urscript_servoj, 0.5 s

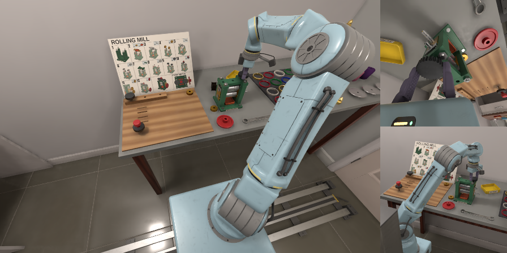R joints 53 32 44 81 -49 90 -96, 544 -231 176, 0 0 -100, -88 47 0, 48. Torso joints 375. Base. Camera 13 166 557, 61 -16 -78, -25 -97 0
servoj([0.9176, 0.5591, 0.7620, 1.4206, -0.8479, 1.5661, -1.6814])
rq_move(85)
set_torso([0.375])
set_base([0.000, 0.000, 0.0000])

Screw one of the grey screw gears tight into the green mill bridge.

servoj([0.7592, 0.5490, 0.5707, 1.3643, -0.7559, 1.5616, -0.7102])
rq_move(118)
